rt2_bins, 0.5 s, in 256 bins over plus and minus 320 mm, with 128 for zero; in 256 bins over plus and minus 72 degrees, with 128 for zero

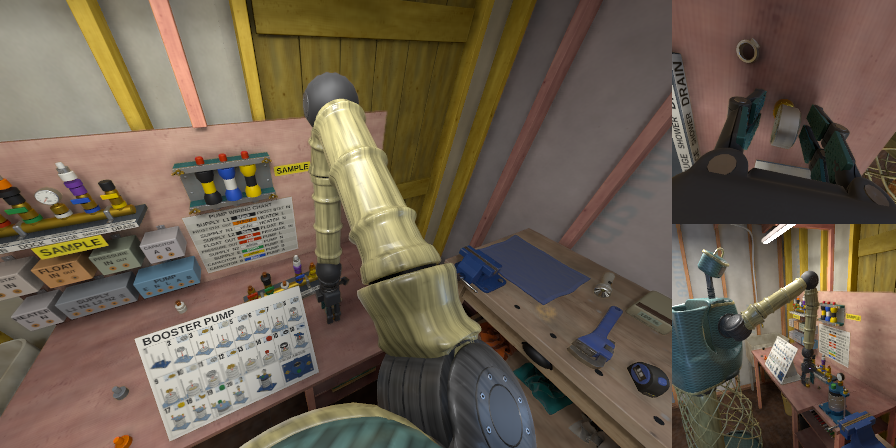R 459 -442 40, -1 0 -100, -88 47 1, 56. Base. Head -49 35. Camera 108 -67 822, 53 -62 -58, -76 -65 0

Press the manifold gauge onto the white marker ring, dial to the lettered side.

0 128 128 128 127 128 128 218 128 128 128 128 128
